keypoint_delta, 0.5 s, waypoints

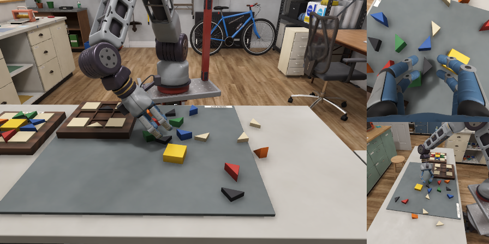R -67 372 615, 53 83 18, 34 -2 -94, 38, tips 18 -27 146, 18 27 146, -18 27 146, -18 -27 146. Camera 443, 0 50 86, 100 0 0

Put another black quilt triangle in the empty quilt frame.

R496510504510495501506497490t500500500i500500500m500500500r500500500
